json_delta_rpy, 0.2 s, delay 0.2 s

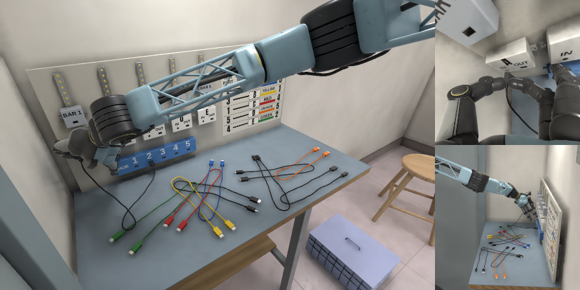R 768 635 158, 59 55 -59, 21 -81 -54, 3, tips 0 -15 159, 30 94 177, 0 11 161, -30 94 176. Camera 147 392 505, 83 -22 -51, -27 -96 -3

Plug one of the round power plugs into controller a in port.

{"arm": {"position": {"x": 2.5, "y": 0.3, "z": -0.3}, "rotation": {"roll": -0.4, "pitch": 0.2, "yaw": -0.7}, "grip": 0.00}}
